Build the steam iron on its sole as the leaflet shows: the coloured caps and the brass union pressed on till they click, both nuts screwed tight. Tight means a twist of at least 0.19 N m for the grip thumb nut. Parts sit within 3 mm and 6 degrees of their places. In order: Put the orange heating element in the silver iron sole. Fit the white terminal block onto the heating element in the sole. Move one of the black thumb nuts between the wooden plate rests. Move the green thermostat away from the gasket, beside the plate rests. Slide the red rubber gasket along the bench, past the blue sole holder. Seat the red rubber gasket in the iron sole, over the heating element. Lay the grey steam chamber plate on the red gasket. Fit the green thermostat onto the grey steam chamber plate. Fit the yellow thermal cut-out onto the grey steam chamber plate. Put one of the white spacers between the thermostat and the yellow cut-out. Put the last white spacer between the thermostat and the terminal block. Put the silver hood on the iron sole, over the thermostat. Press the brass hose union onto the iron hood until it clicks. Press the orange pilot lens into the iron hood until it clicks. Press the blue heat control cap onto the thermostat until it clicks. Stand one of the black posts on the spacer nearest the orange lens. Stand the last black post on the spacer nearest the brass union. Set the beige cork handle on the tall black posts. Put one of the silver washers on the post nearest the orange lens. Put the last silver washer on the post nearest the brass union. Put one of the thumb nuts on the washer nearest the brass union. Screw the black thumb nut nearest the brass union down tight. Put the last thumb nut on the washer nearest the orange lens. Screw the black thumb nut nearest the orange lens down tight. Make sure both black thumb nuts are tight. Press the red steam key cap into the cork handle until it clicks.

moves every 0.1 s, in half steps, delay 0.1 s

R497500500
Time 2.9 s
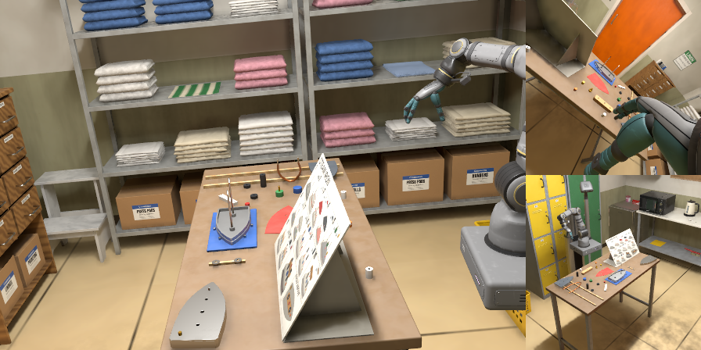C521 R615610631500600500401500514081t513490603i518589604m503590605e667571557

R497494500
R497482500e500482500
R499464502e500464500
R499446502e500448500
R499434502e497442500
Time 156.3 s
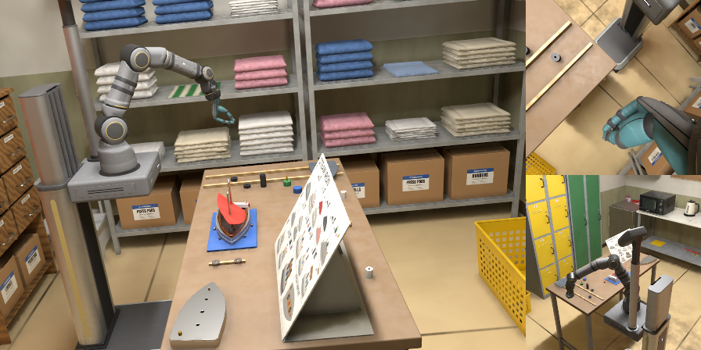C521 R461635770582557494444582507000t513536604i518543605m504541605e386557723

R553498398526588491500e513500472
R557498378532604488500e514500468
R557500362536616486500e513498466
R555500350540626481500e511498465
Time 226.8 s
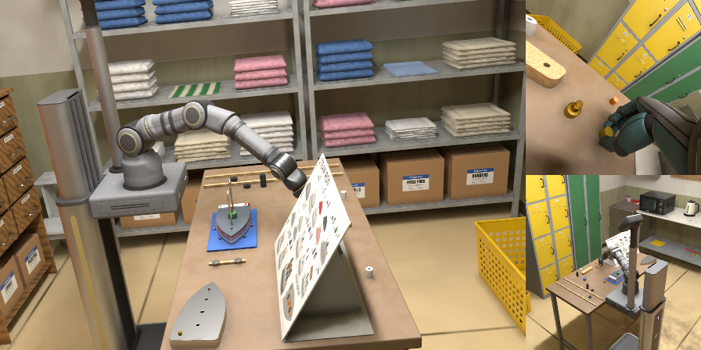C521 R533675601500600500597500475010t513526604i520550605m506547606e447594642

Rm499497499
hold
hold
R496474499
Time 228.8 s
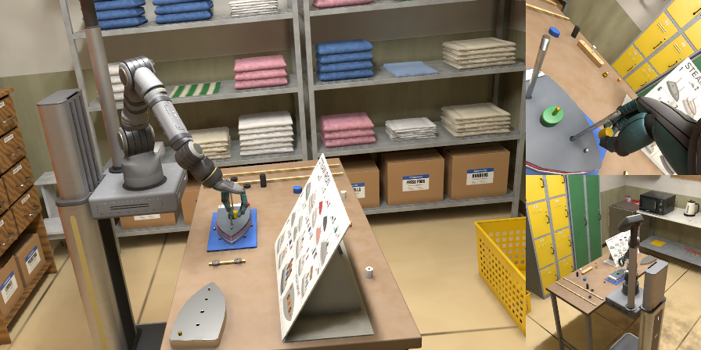C521 R468656594501600500600499499009t512526604i520549605m505547606e406557637

hold
hold
hold
hold
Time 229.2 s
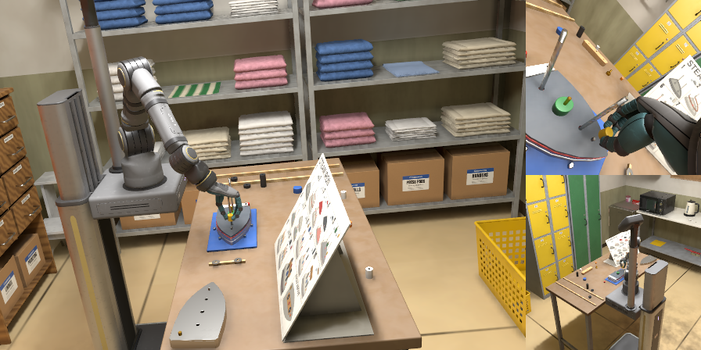C521 R465658594500600500600500501009t512526604i520549605m505547606e405557637

hold
hold
Rt501506498m500496498
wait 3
R500512503492500501500t501510498i499495499m499495498
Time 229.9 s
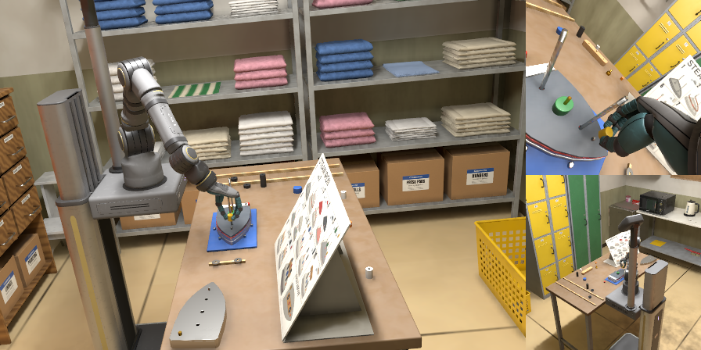C521 R465658594500600500600500501009t513526604i520549605m506546606e405557636

R499524504486500501500t502516495i498492497m499492496
R499532504486500501500t502518494i498491497m499491496
R499534504i498490496e496508483
R500530503t501515495i499491497m500494497
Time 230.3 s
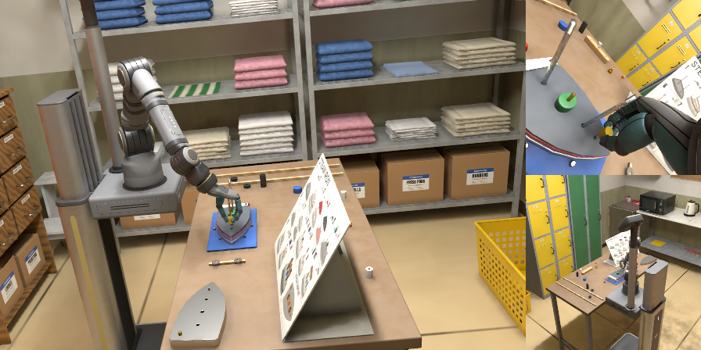C521 R465660594500600495600500500007t513527604i520549605m505545605e405558636

R500528500t501512497i499493498m500496498
R500524500t501512496
R502524501t501514495i498492497m500495497
R502522501t501516495i498491497m500494497
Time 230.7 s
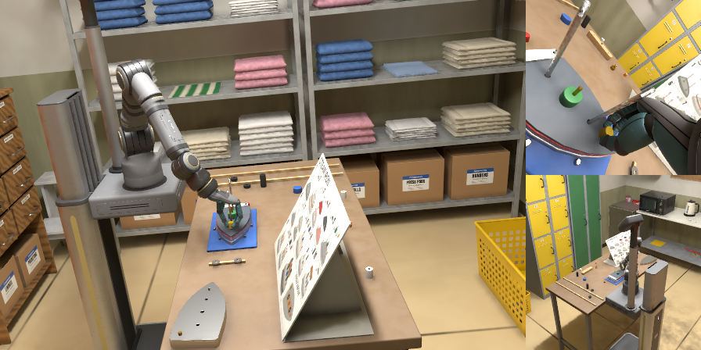C521 R465664594500600493600500500007t513527604i521549605m505545605e405559633

Rt502517494i498490496m500493497
Ri498491497
hold
hold
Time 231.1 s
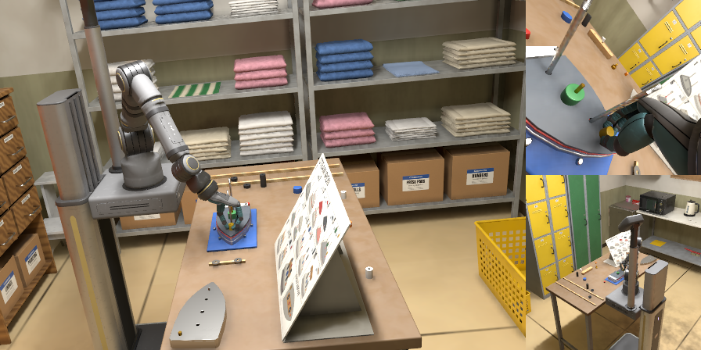C521 R465666594500600493600500500006t512527604i521548605m505544605e405560632

R502506501
R502500501
R502496501
R502492501
R502494501500500500500
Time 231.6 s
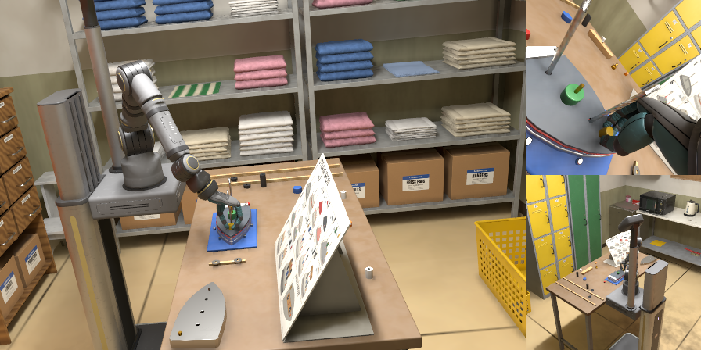C521 R465665594500600493600500500007t513527604i521549605m505545605e405560633

hold
R502496501
hold
hold
Ri497490496m499494497
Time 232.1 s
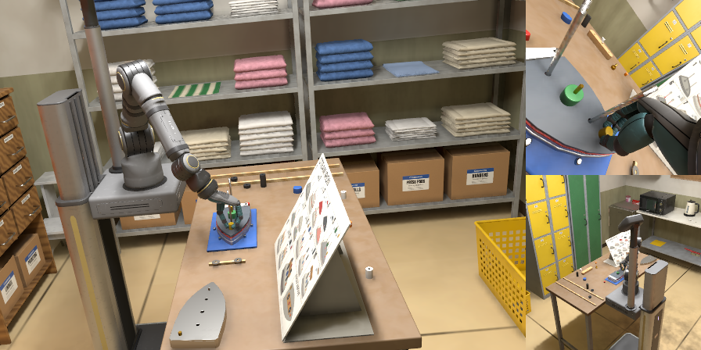C521 R465665594500600493600500500007t513527604i521549606m506545605e405559633

R502500501
R502504501
R502506501t501509497i499495498m500497498
R502506501t501500500i501500500m501500500
Rt500499500i501501500m501501500
Rt500499500i500502500m500502500
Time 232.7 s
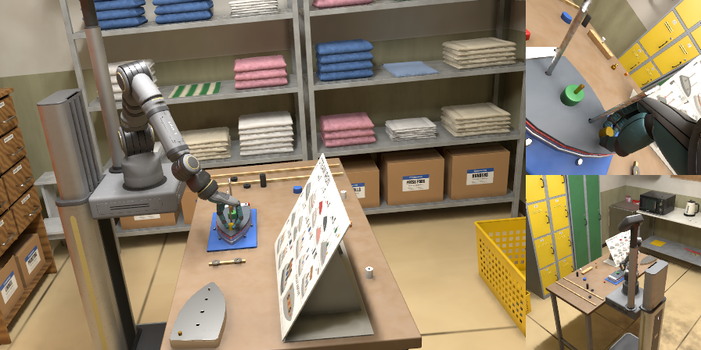C521 R465665594500600493600500500008t513526604i520549606m505545605e405559633

Rt500498500i500502500m500502500
Rt500498500i500503500m500503500
Rt500493500i500507500m500512500
Rt500494500i499506500m500514500
Rt500498500m500510500
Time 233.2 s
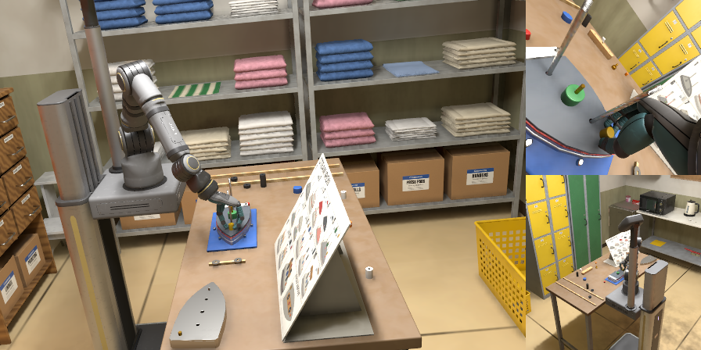C521 R465666595500600493600500500014t512524604i521552606m505548605e405560633

R501500498t500501500i499502500m500502500
Rm500498500
hold
hold
R500476500
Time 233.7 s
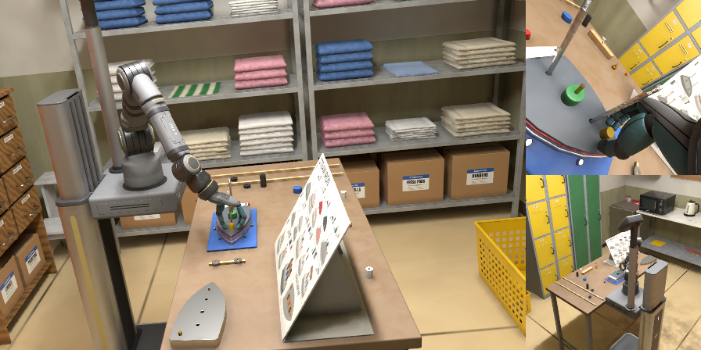C521 R465666595500600493600500500025t512521604i520558605m505558605e405560633

R500450500
R502416501
R500394500
R500384500
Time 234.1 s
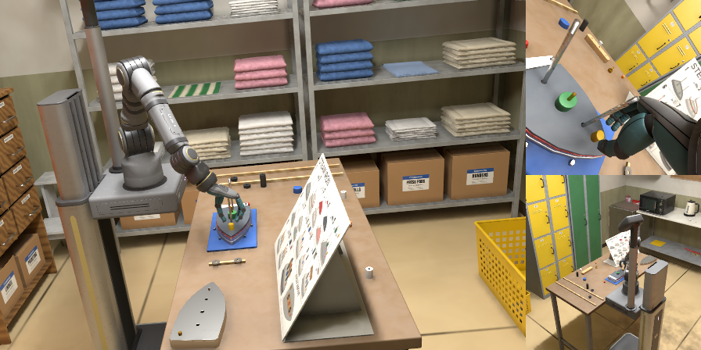C521 R465660595500600493600500501024t512521604i520558605m505558605e404557637

R500388500
R500408500
R500430500
R501458498
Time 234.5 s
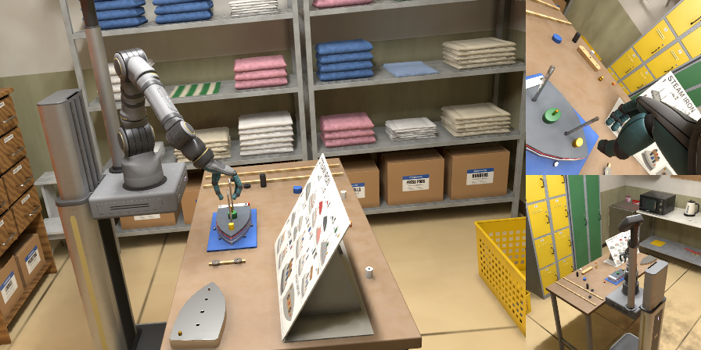C521 R465640595500600493600500500024t512521604i520558605m505558605e401552647

R503478500
hold
hold
hold
